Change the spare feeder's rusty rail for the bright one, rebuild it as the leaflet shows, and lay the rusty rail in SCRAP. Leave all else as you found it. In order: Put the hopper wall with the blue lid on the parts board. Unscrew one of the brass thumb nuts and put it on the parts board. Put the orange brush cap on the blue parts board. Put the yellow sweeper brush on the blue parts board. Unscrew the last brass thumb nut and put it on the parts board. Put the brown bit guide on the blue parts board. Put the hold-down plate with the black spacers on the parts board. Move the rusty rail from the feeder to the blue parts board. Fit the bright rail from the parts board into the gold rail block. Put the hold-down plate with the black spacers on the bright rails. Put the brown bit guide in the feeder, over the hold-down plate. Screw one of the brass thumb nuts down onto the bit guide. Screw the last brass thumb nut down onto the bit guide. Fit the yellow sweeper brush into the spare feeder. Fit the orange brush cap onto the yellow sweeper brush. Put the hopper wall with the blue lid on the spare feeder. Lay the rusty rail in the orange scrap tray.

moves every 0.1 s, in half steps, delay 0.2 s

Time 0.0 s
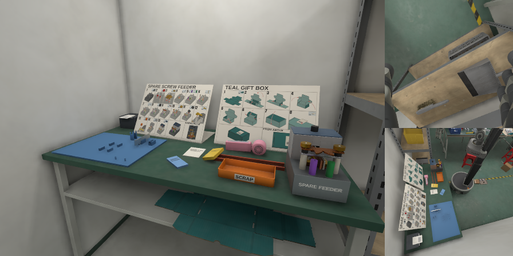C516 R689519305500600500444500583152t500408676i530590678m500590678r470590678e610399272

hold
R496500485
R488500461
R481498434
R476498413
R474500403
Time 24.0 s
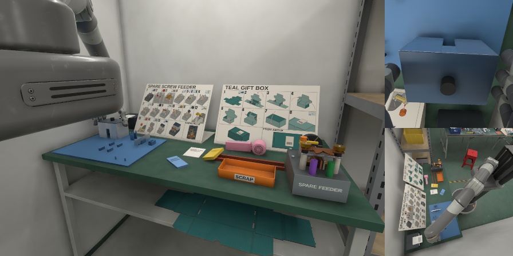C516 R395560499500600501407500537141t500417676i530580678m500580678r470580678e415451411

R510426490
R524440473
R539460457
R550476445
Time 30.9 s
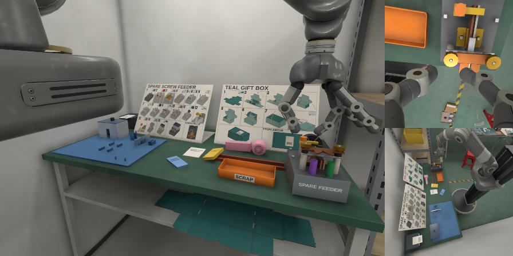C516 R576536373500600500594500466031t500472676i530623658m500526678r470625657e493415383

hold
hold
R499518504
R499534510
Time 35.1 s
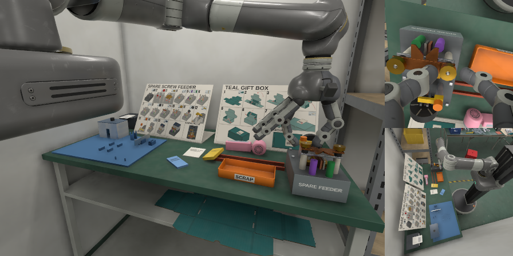C516 R576545375500600500403500523025t500474676i530623658m500523679r470625657e484458407

R497500500499490499500t500503499m500495498
R497500500500486500500t500507497i500498501m500488495r500496504
R500500500500474500500t500513495i500494505m500482492r500493506
R501500499500462500500t500515495i500491507m500481492r500493506
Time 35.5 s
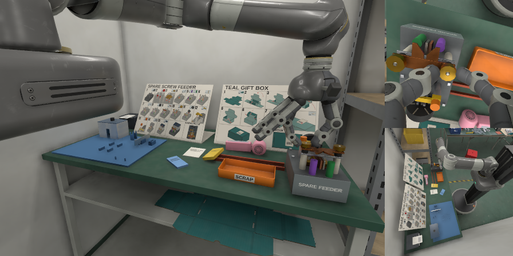C516 R576545375500600500401500517022t500475676i530623658m500520678r470625657e484457407

R500498500500448500500i500493506r500492506
R500498500500432500500i500495504r500492506
R499500499500414500500i500497502r500492506e505460489
R499500499500400500500r500492505
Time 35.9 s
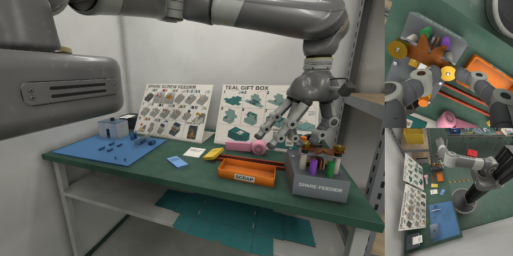C516 R576545374500600500402500483018t500477675i530611668m500519678r470616664e485453406

R499500499500392500500i500498501r500492505
R499500499500392500500r500492505e512452479
R499500499499392501500r500492505
R499500499499392501500
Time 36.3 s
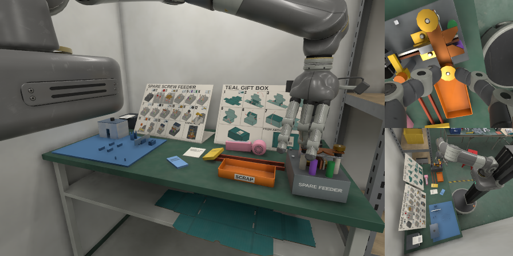C516 R576545374501600500443501418018t500477675i530605672m500519677r470607670e487442402

R499500499500392500500
R499500499500392500500e515458470
R499500499499390501500
R500500500499388501500
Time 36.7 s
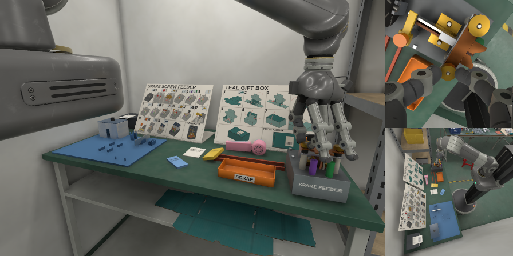C516 R576545374501600500523500403018t500478675i530603673m500519678r470600675e490431396

R500500500500388500500
R499500499500386500500
R499500499500386500500e519466460
R500500500500386500500
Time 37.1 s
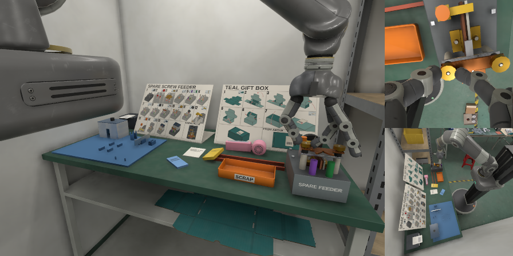C516 R576545374500600500594500465018t500478675i530603673m500519678r470600675e495420385

R500500500500386500500
R499500499500388500500
R499500499500388500500
R497500500500386500500
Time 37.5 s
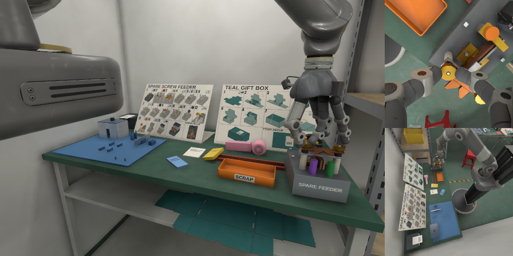C516 R576545375500600500586500551018t500478675i530603673m500519678r470600675e500413375

R499500501500386500500e518484462
R500500500500388500500
R499500499500386500500
R499500499500386500500
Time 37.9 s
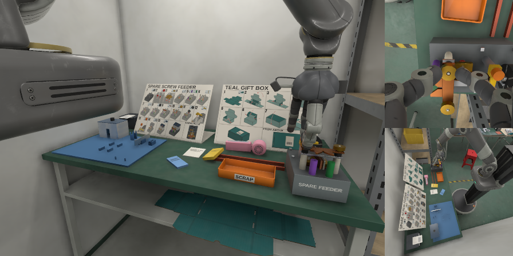C516 R576545375500600500515500599018t500478675i530603673m500519678r470600675e504409365

R499500499500388500500
R497500500500388500500e515494462
R497500500500386500500
R499500499500386500500
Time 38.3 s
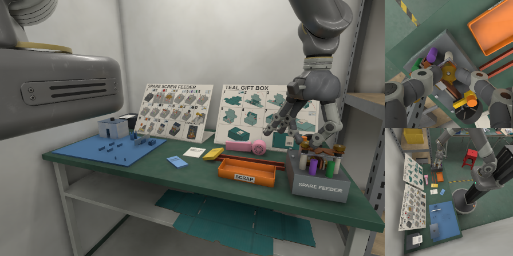C516 R576545375500600500442500581018t500478675i530603673m500519678r470600675e507407357

R499500499501404501500
R499500499501432501500
R500502500500448500500
R497502500500452500500
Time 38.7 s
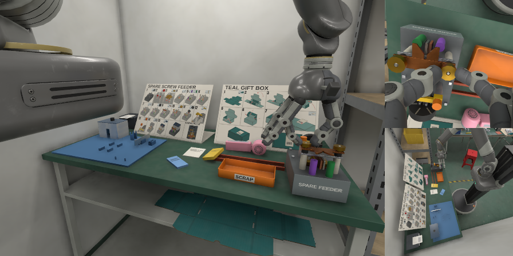C516 R576544374500600500401500516017t500478675i530603673m500519678r470600675e510406348

R497502500500456500500e522504454
R500502500500472500500
hold
R499500501
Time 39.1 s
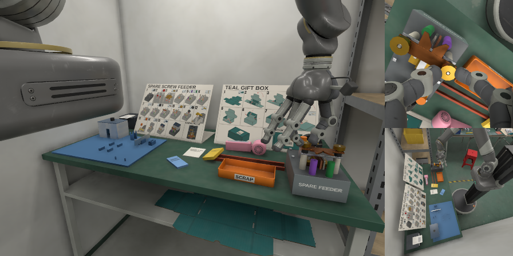C516 R576545374501600500402501479017t500478675i530603673m500519678r470600675e514406340

hold
Rt500509497i500504498m500486495
R499502501500504500500t500503499i500501499m500495498e506504491
R499502501500506500500t500499500i500499500m500501500e507504487
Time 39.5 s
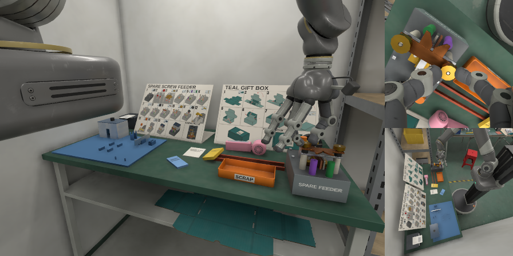C516 R576544374501600500402501479018t500478675i530604673m500519678r470600675e514406340

R499500499501516501500t500498500i500499501m500502500e505504489
R500500500501532501500t500497500m500503500e504502493
R499500501500566500500t500496500m500504500
R500502500499598501500i500502499m500504500r500503498
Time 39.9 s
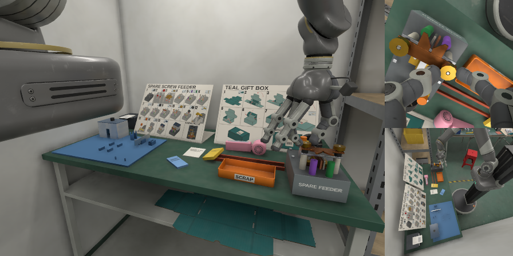C516 R576544374500600500401500489022t500476676i530604673m500521678r470600675e515406338

R499500501499610501500t500497500
R501500501500612500500t500499500i500505497r500507496
R501498499500614500500i500509493m500501500r500514491
R500498500500614500500i500511492r500515490
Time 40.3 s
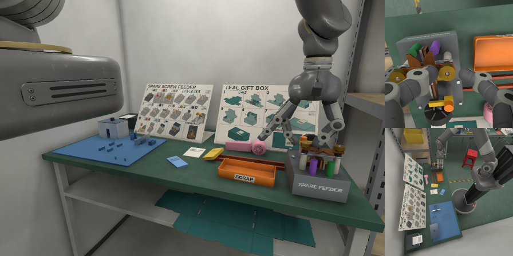C516 R576545375500600500426500568030t500472676i530607671m500525678r470603673e512406345

R501500501499612499500i500508494m500501500r500513490
R501500501499612499500i500514489r500511491
R500500500500612500500i500510492
R500500497500612500500r500505496
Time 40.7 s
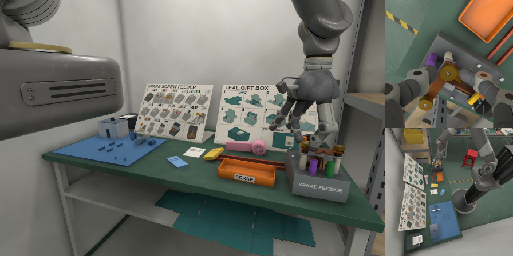C516 R576545375500600500506500600031t500472676i530615666m500526678r470619662e508406354

R501500499500612500500i500505495r500503498
R500500500500612500500
R500500500500612500500i500503497
R500500500500612500500i500503497
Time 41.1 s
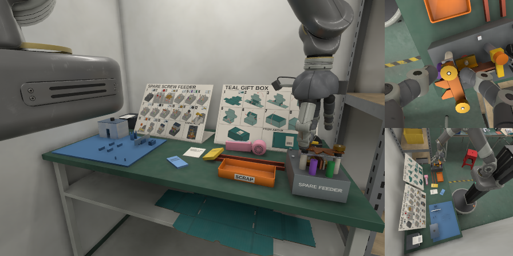C516 R576545375500600500581500559031t500472676i530621660m500526678r470625657e505408363

R500500500500612500500i500503497r500501499e478520548
R499500499500612500500i500503497
R499502499500612500500i500503497
R501500499500610500500i500503497
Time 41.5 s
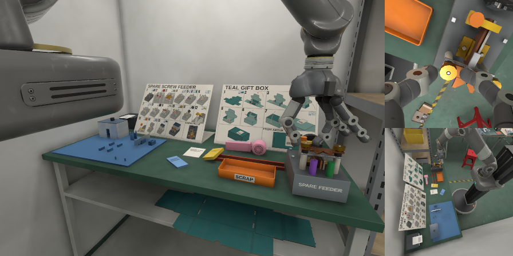C516 R576545374500600500599500486031t500472676i530620661m500526678r470624658e501411371

R500500500500612500500
R499500499500612500500i500503497
R499500499499612499500i500503497
R499502499500612500500i500503497
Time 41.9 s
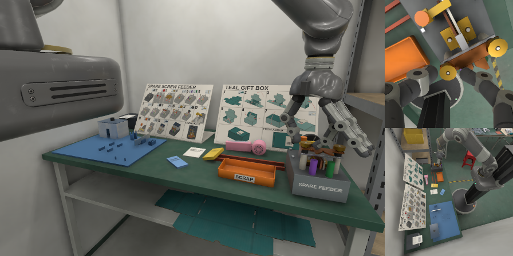C516 R576545374500600500552500415031t500472676i530618663m500526678r470623658e497417380

R499502501500612500500
R499500501500612500500i500505496e478548546
R499500501500612500500
R499502499500612500500
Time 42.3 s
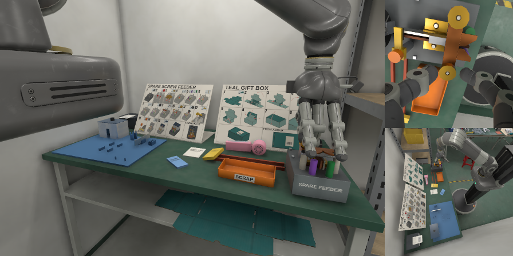C516 R576545374500600500458500409031t500472676i530616664m500526678r470623658e491427393

R500502500500610500500i500505496
R500500500500606500500i500504496
R499500501500606500500
R500502500500604500500i500504496
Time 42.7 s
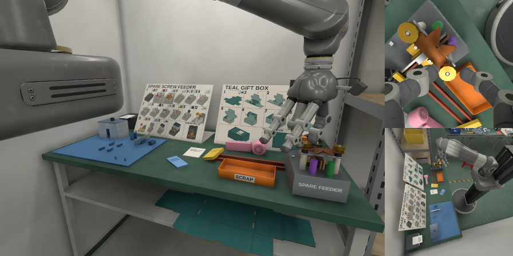C516 R576545374500600500407500463031t500472676i530621660m500526678r470623658e489436398

R500502500500570500500
hold
R500500500500502500500
hold
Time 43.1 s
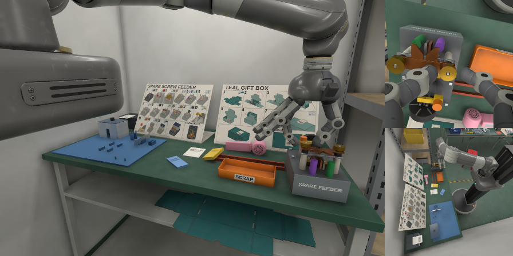C516 R576545375500600500403500525031t500472676i530621660m500526678r470623658e486445403

Rt500502500i500503497m500498500
Rt500505500m500495500
R499500499499496501500
R500500500499494501500t500505500m500495500
R500500500500494500500t500499500m500495500
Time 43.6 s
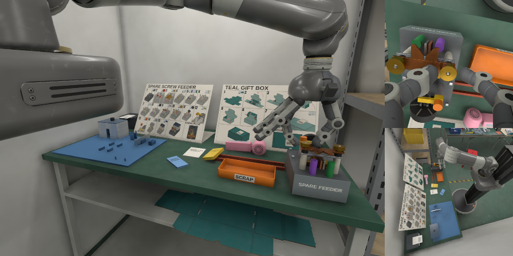C516 R576545375500600500403500524028t500473676i530621661m500524678r470623658e486445403

R500500500500492500500t500501500m500499500
R500500500500486500500t500505498i500503497m500492497r500499500
R500500500500468500500t500511497i500499501m500487495r500496504
R499500499500446500500t500513495i500495504m500483493r500492506
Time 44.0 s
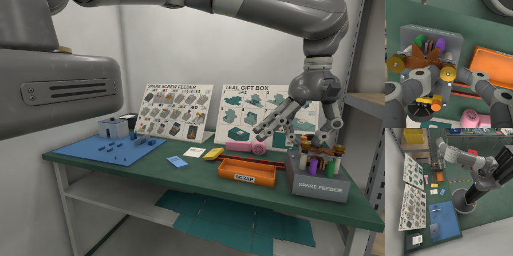C516 R576545375500600500402500518023t500474676i530620661m500521678r470623658e487444403

R499498499500422500500t500512496i500493505r500492506e507466484
R499498499500402500500t500512496i500492506m500483494r500492506
R500500500500392500500i500492505r500492505
R499498499500390500500i500492505r500492505
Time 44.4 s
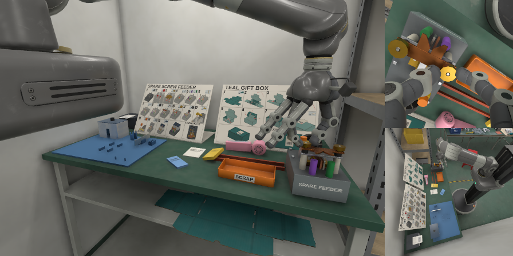C516 R576545374500600500402500479020t500476676i530615665m500520678r470615665e488439400

R499498499500390500500r500493505
R499500499499392501500i500493504r500492505
R499500499499392501500i500494503r500494503
R499500499501392501500i500494503r500500499
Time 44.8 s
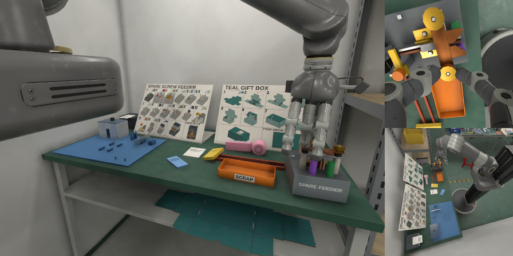C516 R576545374501600500461500408020t500476676i530606671m500519678r470606671e492426391

R499498499501390501500i500496502r500500499
R499498499500390500500i500495502r500497501e516470463
R499500499500392500500r500494503
R499500499500392500500r500493503
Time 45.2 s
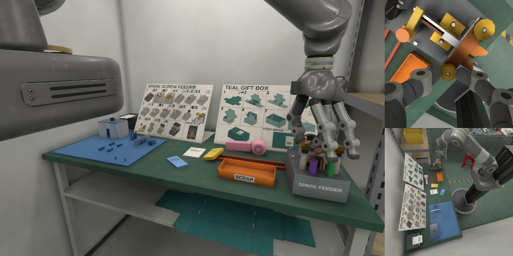C516 R576545374500600500534500406020t500476676i530600674m500520678r470603673e496419384

R499500499500390500500
R499500499499390501500
R499500499499392501500
R500500500500392500500
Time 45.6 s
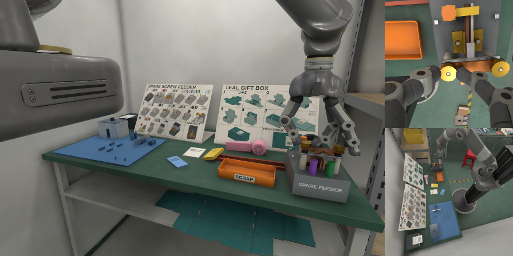C516 R576545375500600500593500463020t500477676i530595676m500520678r470595676e500413375

R499500499500392500500
R499498499500390500500
R499500499500390500500
R499500499500392500500
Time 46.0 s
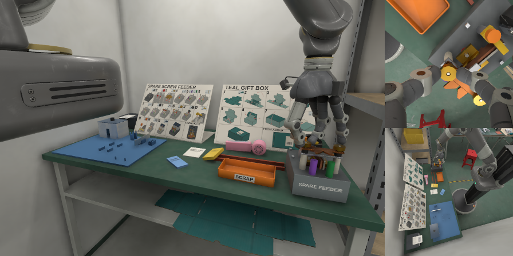C516 R576545375500600500589500546020t500477676i530595676m500520678r470594676e504409365

R500500500500392500500
R500500500499392501500
R500500500499392501500e515496467
R500500500501390501500
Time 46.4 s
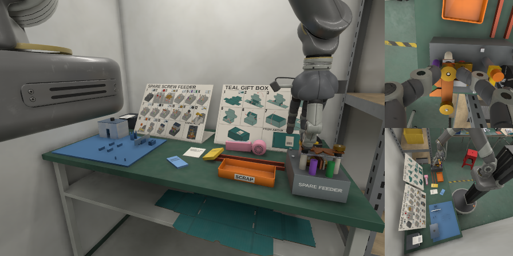C516 R576545375501600500524500597020t500477676i530595676m500520678r470594676e508406355

R499500499501392501500
R500500500500392500500
R500500500500392500500
R500500500500390500500
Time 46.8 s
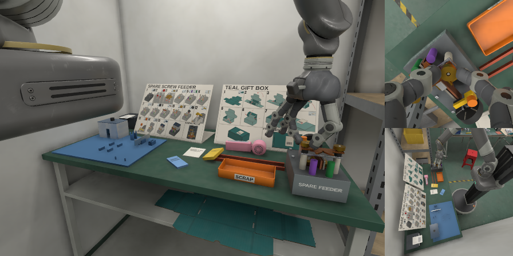C516 R576545374500600500435500576020t500477676i530595676m500520678r470594676e512406345

R500500500500390500500
R499500499500394500500
R499500501501430501500e507502482
R499500501501474501500
